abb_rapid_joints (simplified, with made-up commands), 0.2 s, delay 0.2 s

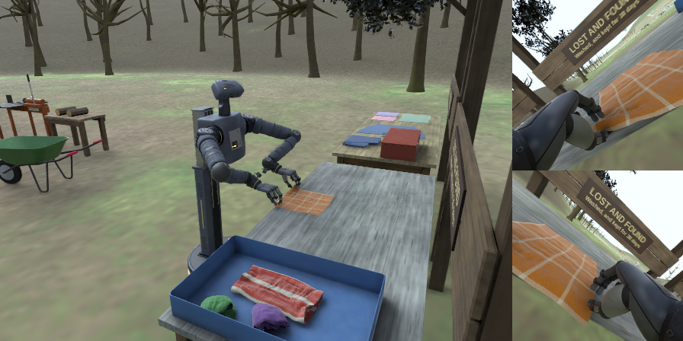R joints 74 43 -123 131 -15 -89 114, 461 -143 826, 49 0 -87, 87 1 49, 15, tips 15 30 125, 24 60 126, 6 59 126, -10 40 66, -22 39 60. L joints 70 36 -118 129 -12 -95 112, 459 102 825, 49 0 -87, -87 0 -49, 22, tips 15 -27 124, 24 -64 125, 6 -65 125, -10 -40 66, -21 -39 59. Torso joints 655. Base. Camera 1160 -1661 1616, -45 82 -34, 88 47 -2
T_ROB_R: MoveAbsJ [73.6,43.4,-122.8,131.3,-15.4,-89.4,113.6], v10, fine, tool0;
T_ROB_R: g_MoveTo 14.7;
T_ROB_R: Set_thumb [15.1,29.7,125.0];
T_ROB_R: Set_index [23.7,60.1,125.7];
T_ROB_R: Set_middle [6.1,58.7,125.8];
T_ROB_R: Set_ring [-10.0,40.1,66.2];
T_ROB_R: Set_little [-21.5,38.8,59.9];
T_ROB_L: MoveAbsJ [70.0,35.5,-118.0,129.0,-12.3,-95.4,112.0], v10, fine, tool0;
T_ROB_L: g_MoveTo 22.4;
T_ROB_L: Set_thumb [15.3,-27.4,124.4];
T_ROB_L: Set_index [23.8,-64.2,125.2];
T_ROB_L: Set_middle [6.3,-65.4,125.0];
T_ROB_L: Set_ring [-9.9,-40.1,66.3];
T_ROB_L: Set_little [-21.5,-39.3,59.3];
Set_torso [655.1];
Set_base [0.0,0.0,0.0];

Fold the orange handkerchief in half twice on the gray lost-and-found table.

T_ROB_R: MoveAbsJ [73.6,43.3,-122.6,131.7,-15.2,-89.8,113.3], v10, fine, tool0;
T_ROB_R: g_MoveTo 0.0;
T_ROB_R: Set_thumb [15.1,40.4,124.5];
T_ROB_R: Set_index [23.8,50.9,125.2];
T_ROB_R: Set_middle [6.1,50.0,124.8];
T_ROB_R: Set_little [-21.3,38.8,60.0];
T_ROB_L: MoveAbsJ [70.0,35.6,-117.9,129.3,-12.2,-95.6,111.9], v10, fine, tool0;
T_ROB_L: g_MoveTo 10.1;
T_ROB_L: Set_thumb [15.4,-33.8,124.4];
T_ROB_L: Set_index [23.8,-56.7,125.3];
T_ROB_L: Set_middle [6.3,-59.0,125.0];
T_ROB_L: Set_ring [-10.7,-40.2,65.8];
T_ROB_L: Set_little [-21.2,-39.3,59.3];
